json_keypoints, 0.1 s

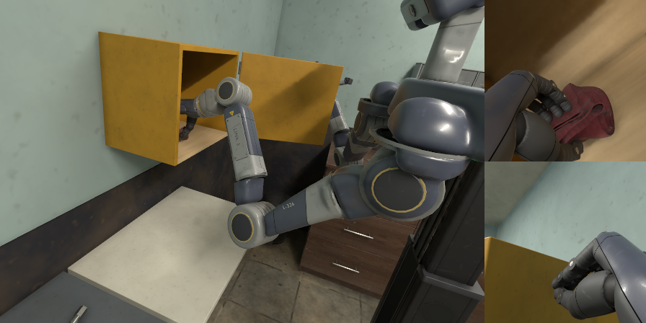R 311 -377 1371, 5 98 -20, 48 15 87, 0, tips 14 40 123, 22 48 125, 4 50 125, -13 51 121, -28 52 109. L 619 8 1185, 41 -4 -91, -91 9 -41, 38, tips 15 -20 124, 21 -73 125, 4 -73 125, -12 -73 122, -28 -75 109. Base. Camera 199 642 1428, 28 -88 -38, -93 -35 14
{"right": {"points": [304.9, -494.6, 1394.5, 306.2, -378.5, 1362.3, 315.7, -375.6, 1379.6], "thumb": [13.6, 39.5, 123.3], "index": [21.5, 48.3, 124.9], "middle": [3.9, 50.2, 125.0], "ring": [-12.6, 51.1, 121.4], "little": [-28.0, 52.4, 109.4]}, "left": {"points": [569.9, 13.4, 1294.6, 592.7, 11.1, 1173.3, 645.4, 5.8, 1197.3], "thumb": [14.7, -20.1, 124.2], "index": [21.0, -73.3, 125.2], "middle": [4.2, -73.4, 125.5], "ring": [-12.2, -72.7, 121.6], "little": [-27.8, -74.9, 109.1]}, "base": [0.0, 0.0, 0.000]}

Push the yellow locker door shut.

{"right": {"points": [305.0, -494.6, 1394.5, 306.3, -378.6, 1362.3, 315.8, -375.6, 1379.6], "thumb": [13.7, 42.6, 122.3], "index": [22.0, 49.8, 125.0], "middle": [3.9, 50.1, 125.0], "ring": [-12.6, 51.4, 121.4]}, "left": {"points": [573.3, 13.3, 1296.9, 590.5, 11.6, 1174.8, 643.3, 6.3, 1195.7], "thumb": [14.8, -20.9, 124.3], "index": [21.0, -72.5, 125.4], "middle": [4.2, -72.4, 125.5], "ring": [-12.2, -73.1, 121.6], "little": [-27.7, -75.2, 109.0]}, "base": [-0.1, -0.1, 0.000]}
